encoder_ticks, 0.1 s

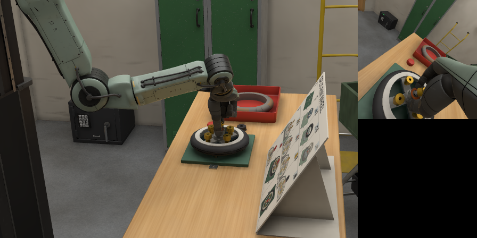R joints -31 13 89 35 -89 -69, 433 356 75, 0 0 -100, -24 97 0, 16, tips 20 32 149, 21 79 150, 8 54 76, -13 51 68. Torso joints 828. Camera 1049 -1080 804, -42 81 -41, 89 45 -5
1695,2191,3058,2448,1036,1258,16,20,32,149,21,79,150,8,54,76,-13,51,68,828

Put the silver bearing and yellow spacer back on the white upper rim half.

1695,2190,3045,2448,1050,1249,1,20,37,148,21,75,149,8,53,78,-13,50,70,828
